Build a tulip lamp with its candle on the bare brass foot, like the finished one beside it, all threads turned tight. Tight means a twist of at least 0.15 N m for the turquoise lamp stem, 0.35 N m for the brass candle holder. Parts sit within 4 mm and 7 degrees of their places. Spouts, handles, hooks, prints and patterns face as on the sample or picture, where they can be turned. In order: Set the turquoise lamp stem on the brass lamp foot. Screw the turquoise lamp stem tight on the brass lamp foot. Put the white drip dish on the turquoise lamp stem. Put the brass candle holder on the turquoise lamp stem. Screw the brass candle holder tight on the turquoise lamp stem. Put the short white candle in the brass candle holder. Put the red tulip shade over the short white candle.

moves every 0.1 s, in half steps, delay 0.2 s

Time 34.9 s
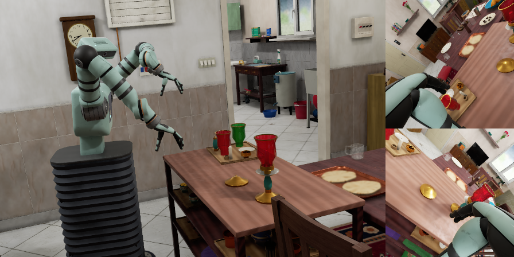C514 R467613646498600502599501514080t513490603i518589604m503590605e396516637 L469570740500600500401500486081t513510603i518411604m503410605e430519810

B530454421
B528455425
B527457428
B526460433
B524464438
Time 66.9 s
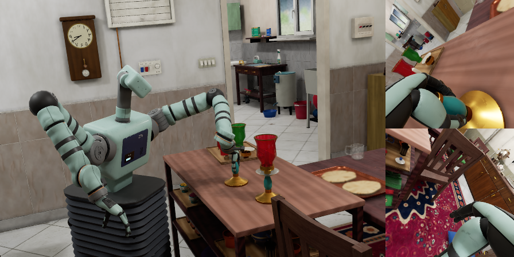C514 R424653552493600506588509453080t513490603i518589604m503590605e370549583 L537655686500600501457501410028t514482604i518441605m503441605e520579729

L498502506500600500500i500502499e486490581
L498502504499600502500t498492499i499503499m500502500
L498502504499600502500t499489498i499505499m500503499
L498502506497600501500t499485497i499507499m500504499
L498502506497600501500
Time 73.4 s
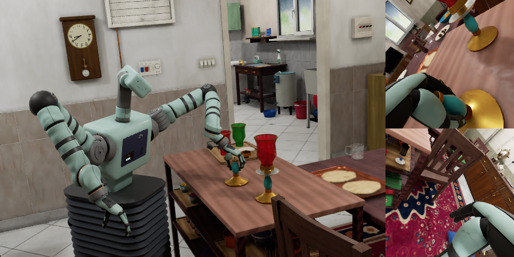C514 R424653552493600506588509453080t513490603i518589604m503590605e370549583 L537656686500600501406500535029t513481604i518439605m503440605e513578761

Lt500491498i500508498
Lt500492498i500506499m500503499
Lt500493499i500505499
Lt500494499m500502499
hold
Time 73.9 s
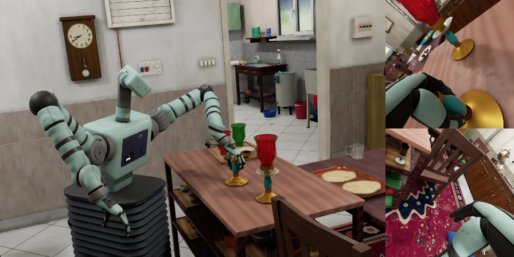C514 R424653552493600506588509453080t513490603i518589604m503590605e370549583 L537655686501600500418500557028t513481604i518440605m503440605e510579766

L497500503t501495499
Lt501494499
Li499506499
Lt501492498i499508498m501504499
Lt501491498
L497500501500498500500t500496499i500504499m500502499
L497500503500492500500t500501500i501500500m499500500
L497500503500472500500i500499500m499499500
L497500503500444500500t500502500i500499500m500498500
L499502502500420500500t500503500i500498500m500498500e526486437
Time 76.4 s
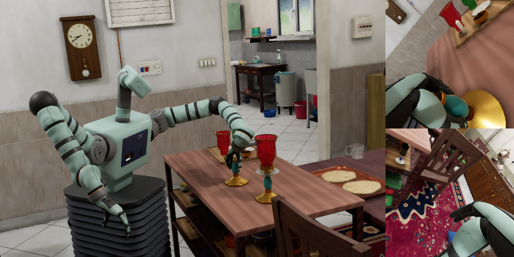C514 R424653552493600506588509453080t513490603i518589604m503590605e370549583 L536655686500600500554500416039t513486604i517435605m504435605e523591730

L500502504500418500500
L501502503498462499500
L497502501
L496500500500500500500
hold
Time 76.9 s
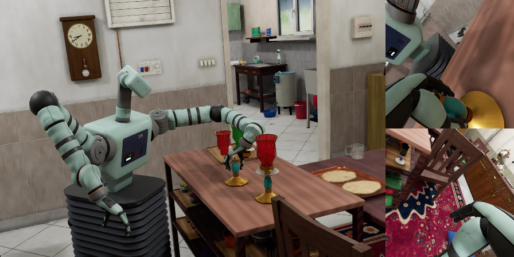C514 R424652553493600506588509453080t513490603i518589604m503590605e370549583 L537655687500600500599500487039t513486604i517435605m504435605e523602742

hold
L499502502500504500500t500495500i500505500m500505500
L499502502500512500500
L497504501498536499500i500505500
L497504501498562499500t500496500m499500500
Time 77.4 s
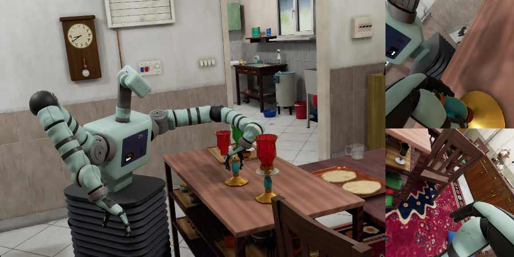C514 R424653552493600506588509453080t513490603i518589604m503590605e370549583 L537655687499600500599501487038t513486604i517435605m504435605e523602742

L498502499500582500500t500483496i500509497m500503498
L496502498501592498500t502470490i500518494m500508497
L496500500501598498500t502468488i500519493m500509497
L495500502502598501500t501473491i499516495m500506499
L495500502502598501500i499518495m500507499
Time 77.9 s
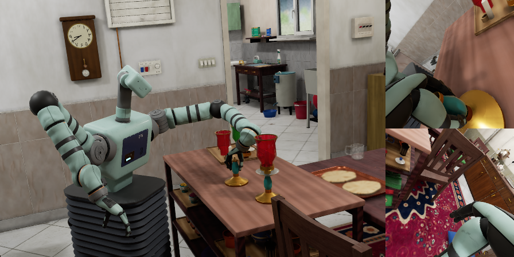C514 R424653552493600506588509453080t513490603i518589604m503590605e370549583 L537656687500600499580500440028t514482604i518441605m503440604e524594732

L495500502500600500500t500476493i499515496m500506499
L496500505500600500500t499482495i499512497m500504499
L497500503500598500500t499487497i499508498m500502499
L497502503500598500500t498491498i499506499m501501500
L497502503500598500500t498494499i500504499m501500500e491476542
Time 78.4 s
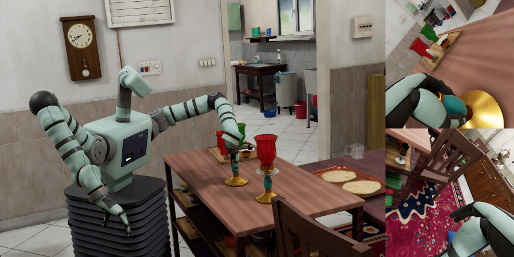C514 R424653552493600506588509453080t513490603i518589604m503590605e370549583 L537655687500600500500500400027t515481604i518441605m503442605e521583728

L497500503500598500500t498496499i500503499
L498502504500598500500
L498502504500598500500t498494499i499505499
L497502503500598500500t499489498i499507499m500503499
L496502505498598499500t499483496i499511498m500505499
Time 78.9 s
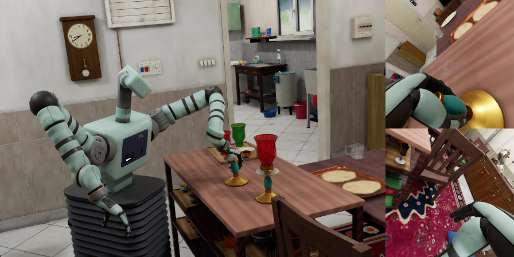C514 R424653552493600506588509453080t513490603i518589604m503590605e370549583 L537656687500600501415500448029t515482604i518440605m504440605e519577739

L498502506497598501500t500482495i499513497m500505498
L498502504499598502500t499483496m500506499
L498502504500592500500t499486497i500510498m500505499
L498500504498558499500t499489497i500509498m500504499
Lt499491498i500507499m500503499
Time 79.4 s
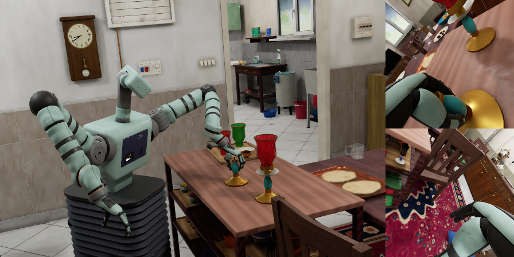C514 R424653552493600506588509453080t513490603i518589604m503590605e370549583 L537656686500600501407500537027t515480604i517440605m504441605e512579762

Lt498494499i499506499
Lt498495499i500504499m500502499
Lt499497499i500503499m500501499
L497502503500494500500t500498500i500501500m500501500
L496502505500484500500t501500500i500499500m500499500
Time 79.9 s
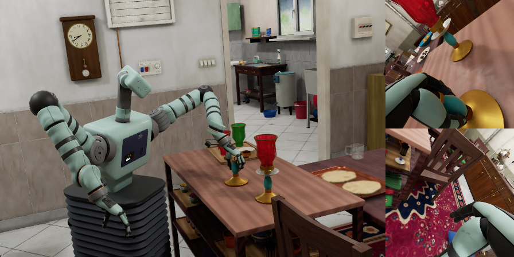C514 R424653552493600506588509453080t513490603i518589604m503590605e370549583 L537655687500600500419500559028t514481605i518440606m503441605e510580767

L497500503500460500500t500501500i500499500m500499500e511488474
L497502501500432500500t500502500i500499500m500499500
L497502501500410500500t500503500i500499500m500498500
L497502501500398500500t500504500i500497500m500496500
L499502502501394498500i500497500e526484402
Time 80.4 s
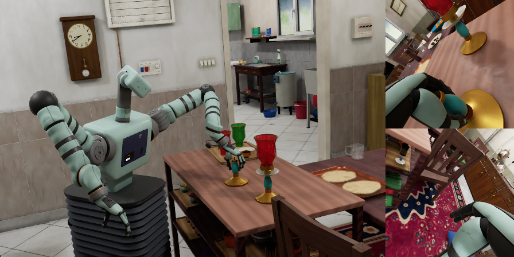C514 R424652552493600506588509453080t513490603i518589604m503590605e370549583 L536655687500600500405500532032t515482605i518438606m503439605e513579761

L500502500501394498500m500498500
L498500499502392501500t499501500
L496500500502392501500t498501500i499500500
L497502501500394500500
L499502502500394500500
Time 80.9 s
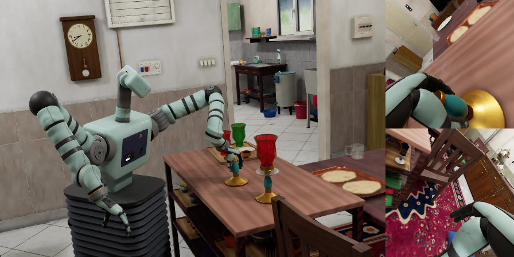C514 R424653552493600506588509453080t513490603i518589604m503590605e370549583 L537655687500600500422500437039t515486605i518434606m503435605e519578738

L499502502500394500500
L499502502500394500500
L499502502500394500500
L499502502500396500500
L498502504500396500500
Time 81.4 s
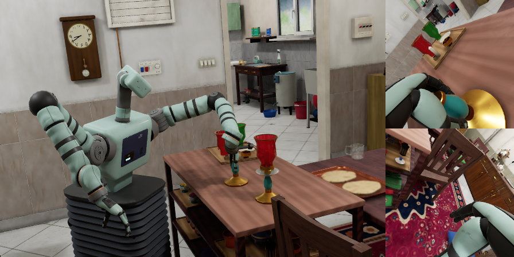C514 R424653552493600506588509453080t513490603i518589604m503590605e370549583 L536655687500600500514500401039t513487605i517434606m503435605e522585728

L498502504500394500500
L498504504500394500500e502550553
L498504504500402500500
L500502504500440500500
L499500502500480500500
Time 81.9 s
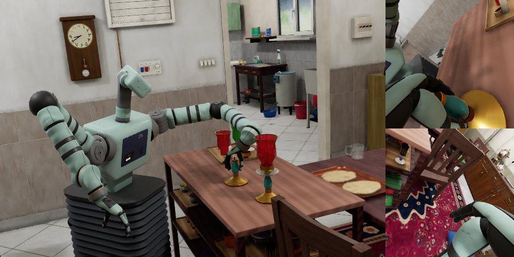C514 R424653552493600506588509453080t513490603i518589604m503590605e370549583 L536655687500600500592500460039t513487605i517434606m503435605e524598737

hold
hold
hold
hold
L498504504
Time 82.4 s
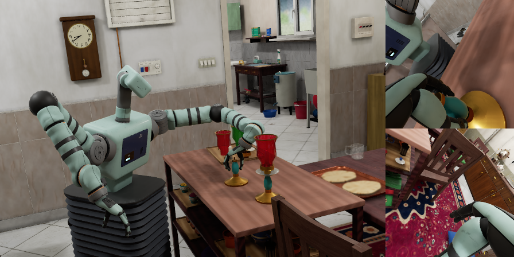C514 R424653552493600506588509453080t513490603i518589604m503590605e370549583 L536655687499600500599501486039t513487605i517434606m503435605e523602742

hold
L499502502
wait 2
L497502501498502499500t500497500i500504500m500503500
L497502501498510499500t500495500i500506500m500505500
L497502501500536500500t500495500
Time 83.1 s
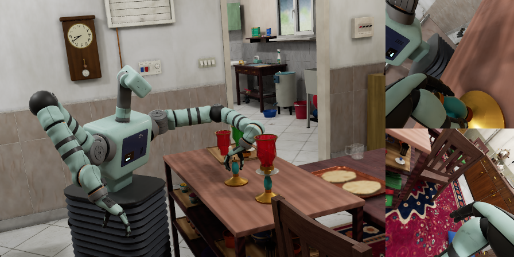C514 R424653552493600506588509453080t513490603i518589604m503590605e370549583 L536655687499600500599501485039t513487605i517434606m503435605e523602742

L499502502500562500500t500495499i500504499m500501500
L498502499501580498500t501483496i500510497m500504499
L496502500501592498500t502474492i500516495m500507498
L496500500500598500500t501473491i500517495m500507497
L495500502502600501500t501475492i499516495m500505498
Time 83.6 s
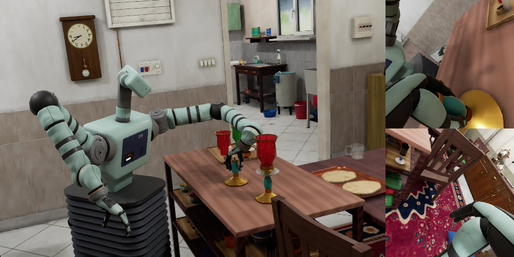C514 R424653552493600506588509453080t513490603i518589604m503590605e370549583 L537656687500600500584500446029t514482604i517441605m503439605e524596735

L495500502500600500500t500478493i499514496
L495500502500598500500t500482495i499511497m500503499
L497500503500598500500t499486496i500509498m501501499
L497500503500598500500t498489498i500506499m501500500e491468516
L497500503500598500500t498492498i499505499
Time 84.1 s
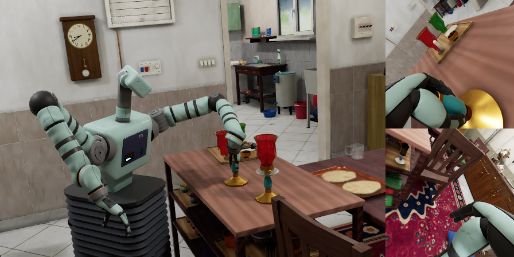C514 R424653552493600506588509453080t513490603i518589604m503590605e370549583 L537656687500600500507500400027t515481604i518441605m503441604e522585728

L496500505500598500500t498493499i499504499
L496500505500598500500t499494499i499505499m500501500
L498502504500598500500t499491498i500506498
L498502504500598500500t499489497i500508498m500502499
L498500506500598500500t499488497
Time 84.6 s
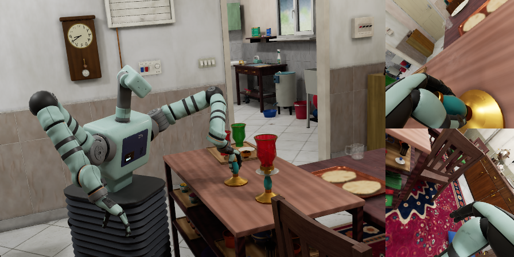C514 R424653552493600506588509453080t513490603i518589604m503590605e370549583 L537656687500600500430500428029t514482604i518440605m504440605e520578736

L498502506498600499500t500485496i499510498m500503499
L498502504498598499500t500482495i499512497m500504499
L498500504499598502500t500480495i499513497
L498500504499592502500t500479494i499515496m500507498
L498500504498558499500t500480494
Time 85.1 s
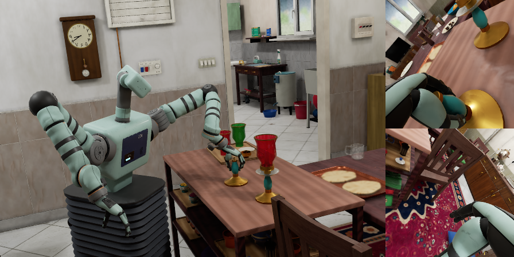C514 R424653552493600506588509453080t513490603i518589604m503590605e370549583 L536656687500600501401500514028t514481604i518441605m504440604e514578758

L501500503t500483496i499513497m500506499
Lt500486496i499511497m500504499
L499500502498500499500t499488497i499509498
Lt499491498i500507499m500502500
Lt499493499i500505499m500501500
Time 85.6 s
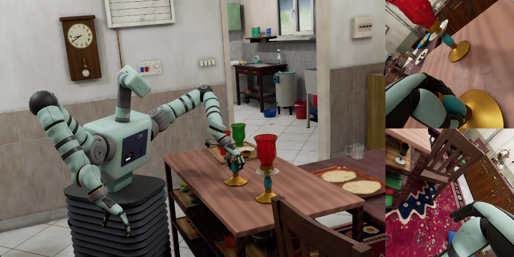C514 R424653552493600506588509453080t513490603i518589604m503590605e370549583 L536656687500600501422500562027t514481604i518441605m503441605e509580767

Lt499495499i500504499
L498500504500494500500t500498500i499502500m500501500
L498500506500484500500t500500499i499500500m500500499
L498502504499460502500t500501500i499499500m500499500
L498502504499434502500t500502500i500499500m500498500
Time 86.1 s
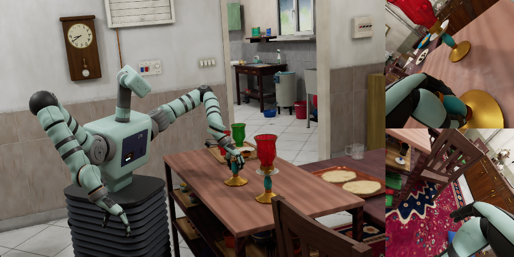C514 R424653552493600506588509453080t513490603i518589604m503590605e370549583 L536656687501600500421501562029t514482605i518440605m503440605e509580768

L497500503500414500500t499503500i500498500m500498500e528484434
L497502501501404498500t500504500i500497500m500497500
L500502500503400499500t500503500i500497499
L498500499502396501500t500502500i500499499m500498500
L497502501500396500500t499501500
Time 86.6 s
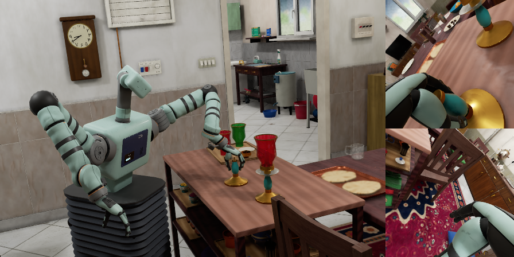C514 R424653552493600506588509453080t513490603i518589604m503590605e371549583 L536656688500600500401500511034t514484604i518437606m503438605e516578754

L497502501501398498500m500499500
L497502501502400501500
L497502501500400500500
L499502502500398500500
L499502502500400500500
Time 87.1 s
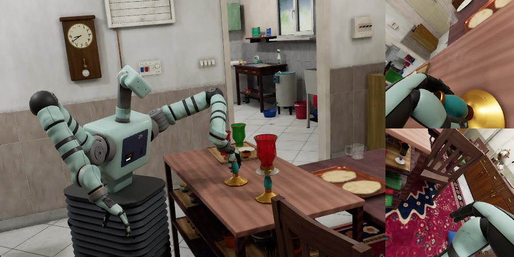C514 R424653552493600506588509453080t513490603i518589604m503590605e370549583 L536656687500600500436500423038t513486604i518436605m503436605e521580734

L499502502500400500500
L499502502500400500500
L499502502500400500500
L498504504500400500500
L498504504500402500500
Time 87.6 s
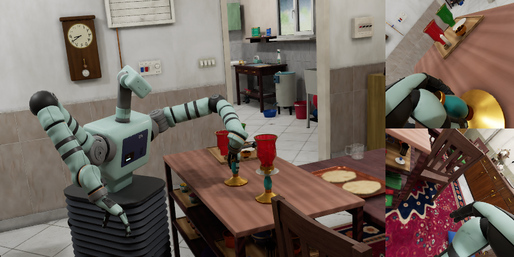C514 R424653552493600506588509453080t513490603i518589604m503590605e370549583 L536655687500600500537500407038t513486604i518436605m503435605e523589729

L498502504500400500500
L500502504500400500500
L498502504500406500500
L498502504500442500500
hold
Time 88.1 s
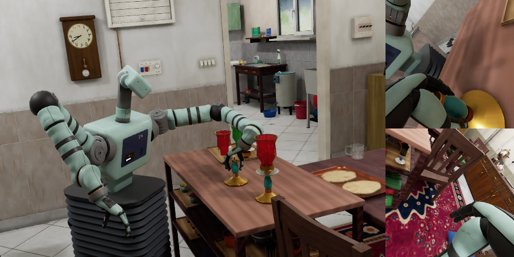C514 R424653552493600506588509453080t513490603i518589604m503590605e370549583 L536656687499600500595501468038t513486604i518436605m503435605e524601741

L498502499498498499500
hold
hold
L497502501501504498500t499497500i500502501m500503500
L497502501501512498500t499495500i500504501m500505500
